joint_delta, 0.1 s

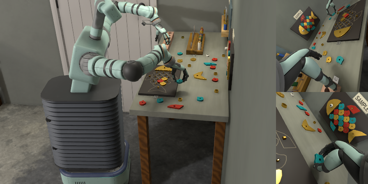R joints 105 72 -78 119 88 -82 94, 566 -151 65, 0 0 -100, 99 13 0, 29, tips 13 19 104, 18 59 105, 3 61 105. L joints -42 109 65 115 129 -58 5, 480 319 104, 0 0 -100, -76 65 0, 81, tips 13 10 103, 18 -89 104, 3 -90 105. Torso joints 117. Base. Camera 474 -1716 897, -7 86 -50, 100 5 -6

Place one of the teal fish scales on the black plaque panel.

R547443473552526404675485t501508498i500497499m501496499 L500500500500500501499500 B500500500
